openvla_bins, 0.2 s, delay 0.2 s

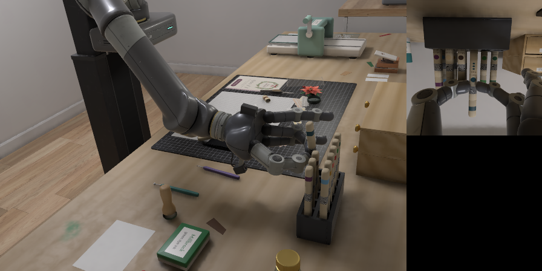R 208 36 721, 89 29 -35, 46 -49 74, 9, tips 0 -20 158, 30 106 170, 0 13 161, -30 106 170. Camera 522, -11 -88 -47

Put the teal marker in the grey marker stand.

128 128 128 128 128 128 0 128 128 128 128 128 128 128 128 128 128 128 128
